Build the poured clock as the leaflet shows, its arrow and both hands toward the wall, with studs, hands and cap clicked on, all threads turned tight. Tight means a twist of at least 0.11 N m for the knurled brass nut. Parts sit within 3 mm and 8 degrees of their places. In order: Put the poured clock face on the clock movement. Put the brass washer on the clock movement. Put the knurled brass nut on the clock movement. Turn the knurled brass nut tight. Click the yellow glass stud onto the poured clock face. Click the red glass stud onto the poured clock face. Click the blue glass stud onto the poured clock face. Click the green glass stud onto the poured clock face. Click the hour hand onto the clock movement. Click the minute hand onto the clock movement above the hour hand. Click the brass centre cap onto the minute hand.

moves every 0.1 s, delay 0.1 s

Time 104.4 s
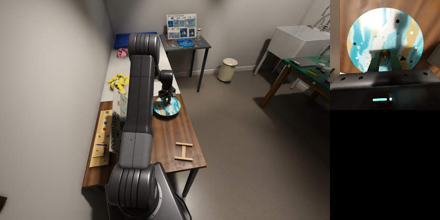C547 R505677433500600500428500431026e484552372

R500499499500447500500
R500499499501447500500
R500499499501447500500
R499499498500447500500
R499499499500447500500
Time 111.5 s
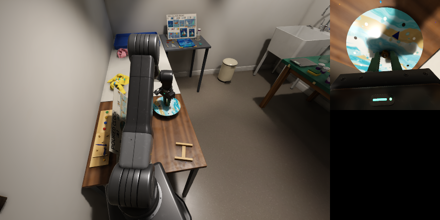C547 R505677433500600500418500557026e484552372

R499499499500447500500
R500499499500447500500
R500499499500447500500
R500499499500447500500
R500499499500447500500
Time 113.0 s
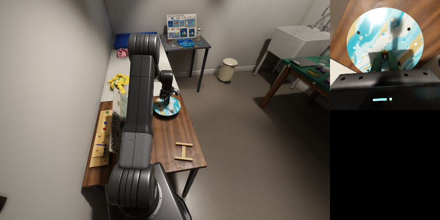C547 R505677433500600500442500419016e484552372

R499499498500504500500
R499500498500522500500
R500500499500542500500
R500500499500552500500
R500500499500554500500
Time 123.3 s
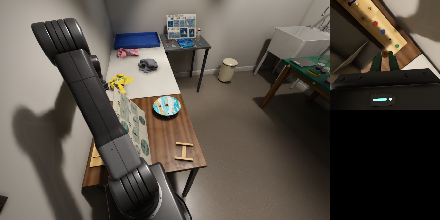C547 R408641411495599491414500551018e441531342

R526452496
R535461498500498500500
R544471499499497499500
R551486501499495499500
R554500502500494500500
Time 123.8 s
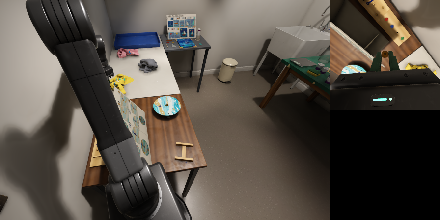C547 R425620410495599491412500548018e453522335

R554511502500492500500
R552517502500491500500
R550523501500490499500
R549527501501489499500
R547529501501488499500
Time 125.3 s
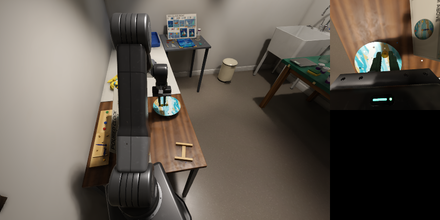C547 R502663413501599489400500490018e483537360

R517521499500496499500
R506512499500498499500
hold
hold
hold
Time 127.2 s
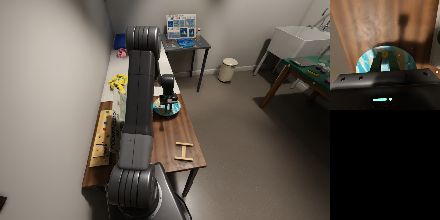C547 R508676413502599489401500484018e485545367

R500502499
R499502499
hold
hold
R499496499
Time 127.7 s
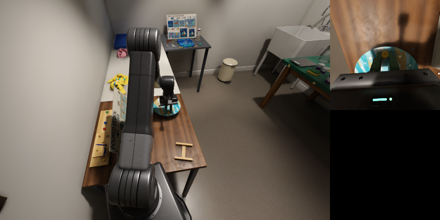C547 R508678413502599489401500484018e485546368

R499494499
hold
R500498499
R500501499
R500502499
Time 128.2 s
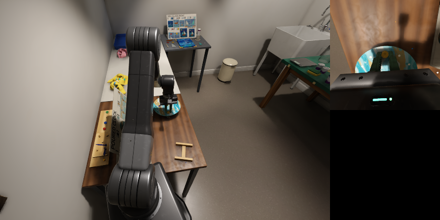C547 R508677413502599489401500484018e486545367

R500502499
R500502499
hold
hold
hold
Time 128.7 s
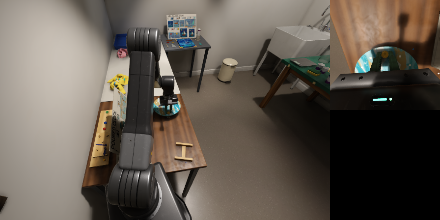C547 R508678413502599489401500484018e486546368

hold
R499501500
R499503501
R499506501
R499509501
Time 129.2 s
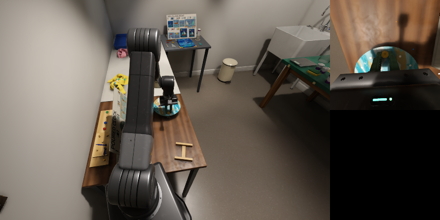C547 R508678414502599489401500484018e486546369

R499509501
hold
R499504500
R499500500
R499499499
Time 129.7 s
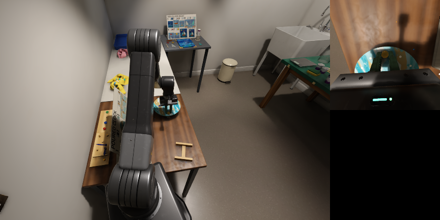C547 R508678414502599489401500484018e486546368

hold
hold
R499497500501500500508
R499496500
hold
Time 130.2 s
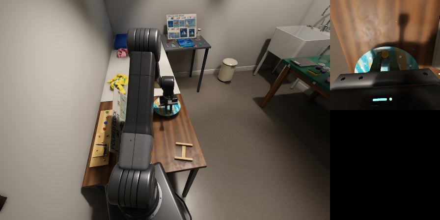C547 R508678413502599490401500485018e485545367

hold
R499498499
hold
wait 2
R499500499
R499502499500500500510
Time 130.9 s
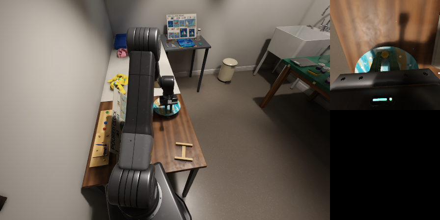C547 R508678413502599490401501485019e485545367

hold
hold
hold
hold
hold
hold
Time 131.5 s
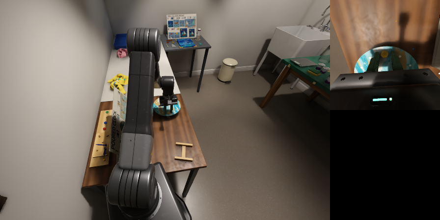C547 R508678413502599490401500484029e485546368

hold
R499486499
R496472498500499500500
R485465495501497500500
R473465492501496500500
R463464490502494501500
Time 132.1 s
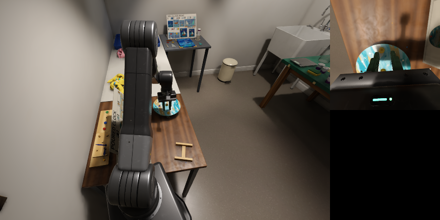C547 R502665412502600491402501481029e481537360

R458465489502493501500
R456465489502493501500
R456466489502493501500
R456466488502493501500
R456466489502492501500
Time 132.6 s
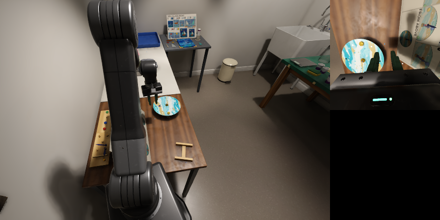C547 R479647407502600495405500468029e470524343

R456466489502492501500
R456466489502493501500
R456466488502493501500
R456467488502492502500
R454470488502492502500
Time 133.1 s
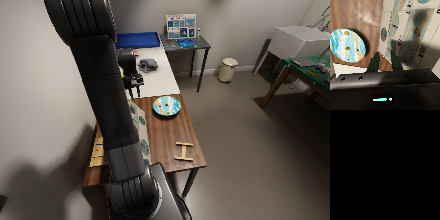C547 R456629401501600500411501455029e463516327

R452473488502493502500
R450477487502493502500
R449484487502492502500
R448497487502492502500
R450510487502492502500
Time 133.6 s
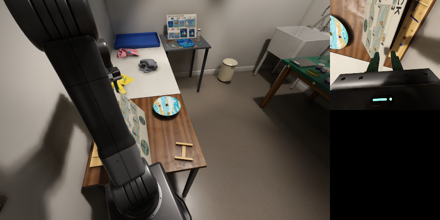C547 R429620395498600504418501443029e457513318

R457527488501492502500
R466539490501491501500
R474548492501491501500
R481552493500492501500
R486554494500493501500
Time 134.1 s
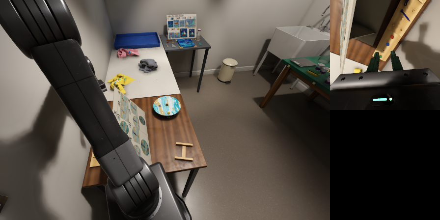C547 R411641390496600505428501431029e444520326

R489554495500493501500
R490554495500492501500
R490554495501492500500
R490554496501493500500
R490552496500494501500
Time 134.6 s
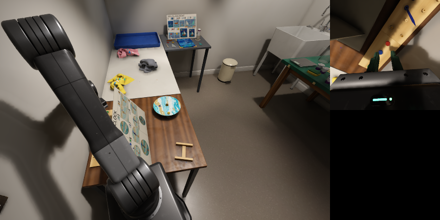C547 R405670388495600504438501422029e429535338

R494543498500496501500
R498532499
R500516499
R501505499
hold
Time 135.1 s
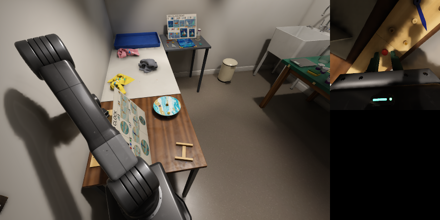C547 R403685388495600504441500419029e422544344

hold
R501499500500499500500
hold
R500501500
R500504500501500501500
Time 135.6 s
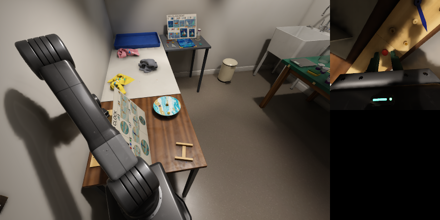C547 R403685388495600504442500419029e422544345

R500506500
R500506500
R500505500
R501503500
R501502499
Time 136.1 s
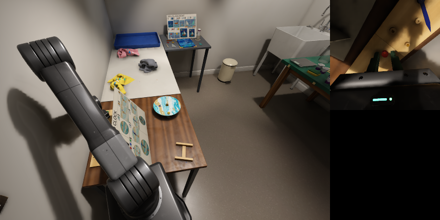C547 R403688388494600505442500419029e421547346

hold
hold
R501499500500500501471
hold
hold
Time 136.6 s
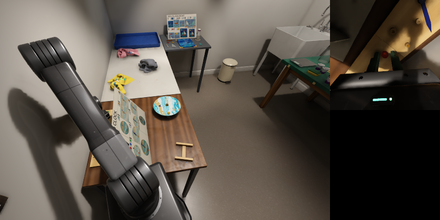C547 R403688388493600505442500419025e421547346

hold
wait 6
R502499499
hold
hold
R501500500
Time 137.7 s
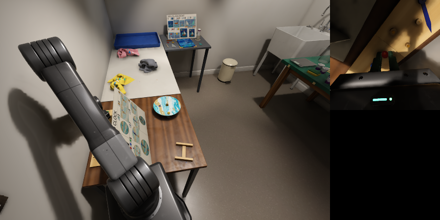C547 R403688388493600505442500419017e421547346

hold
R501497500
R501486500
R502473500500501500500
R506460500500503500500
R509453501500505500500
R510448503500506500500
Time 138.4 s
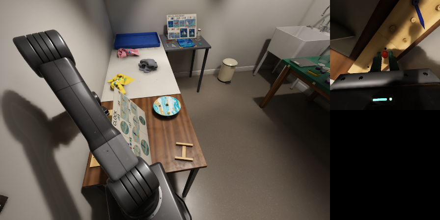C547 R404676388493600505439500421017e428536340

R510447505500506500500
R509446506500506499500
R508446507500506499500
R508447508500506500500
R510447509500507500500
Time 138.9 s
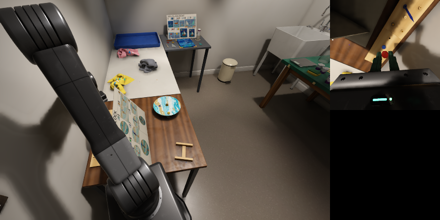C547 R409647392494600506431500428017e442522328

R514449510500507500500
R520451512500507500500
R529459514500508500500
R538468515500508500500
R545483517500508500500
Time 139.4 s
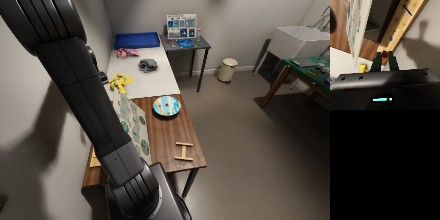C547 R420623398495600507421500438017e454515321

R550496517500507499500
R551506517500506499500
R551511516500506500500
R550515516500507500500
R549517516500507499500
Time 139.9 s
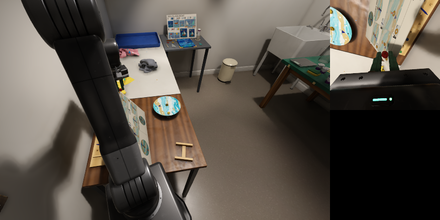C547 R446623408495600507414499449017e462516327

R547520516501506499500
R547522516501506499500
R547523515500506500500
R546524515500507500500
R545524515501507499500
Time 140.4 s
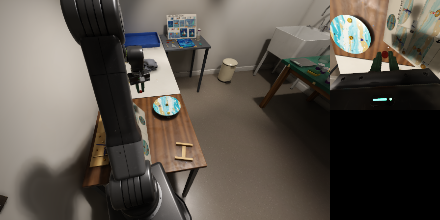C547 R471635416496600507409499459017e470521340

R545524515501506499500
R545524515501506500500
R546525514500506500500
R545524515500506499500
R545524515501506499500
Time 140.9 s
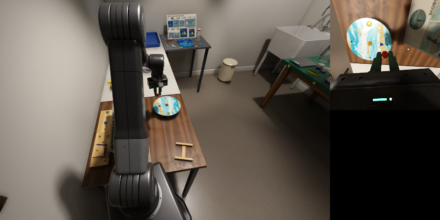C547 R495649425497600508405500470017e480531353

R545524515501507500500
R545524514500507500500
R543524514500506499500
R540523513501505499500
R529520509501504500500
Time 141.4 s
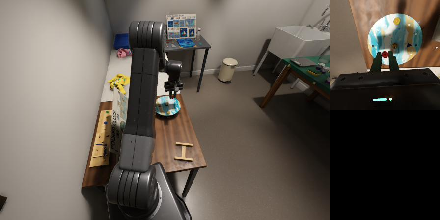C547 R519662433499600508402500481017e493544365

R516517505
R506510501500501499500
hold
R499499499
hold
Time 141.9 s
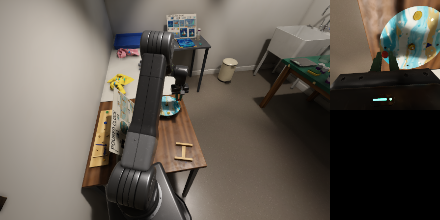C547 R526668435499600508401501484017e496548368

hold
hold
R499499498
R498499498
hold
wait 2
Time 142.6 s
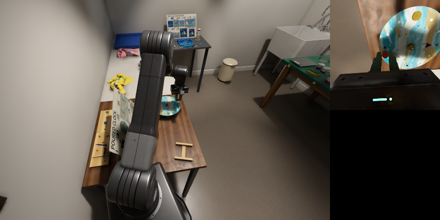C547 R525668435499600508401501484017e496548368

R500500500
R499502500
R499508500
R499513499
R500516499
R500516499
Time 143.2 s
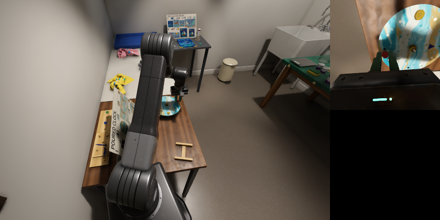C547 R525674436499600508401500484017e496551370

R500511499
R499505498
R499502498
R499502499
hold
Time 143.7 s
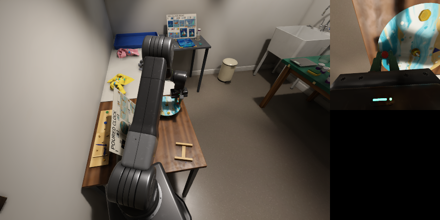C547 R525677436499600508401501484017e496553372

hold
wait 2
R499500498
R498502498
R498505498
R497509498
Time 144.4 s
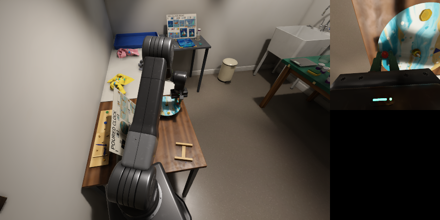C547 R525678436500600509401501484017e496554372

hold
hold
R498503498
R499499498
hold
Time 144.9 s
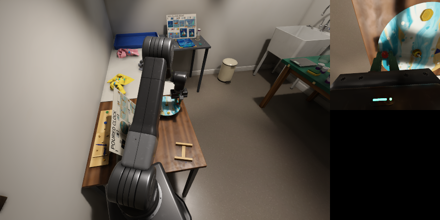C547 R525678436499600509401501484017e496554372

hold
R499499498
hold
R499499499500500501508
R499497499
R499496498500500500500
hold
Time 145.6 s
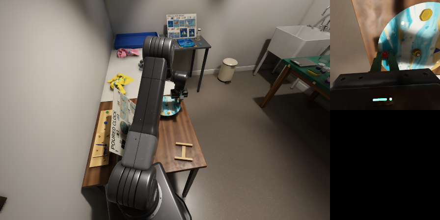C547 R525678436499600508401500484017e496553372

R499497499
hold
R499498499500500500508
hold
hold
R500501499
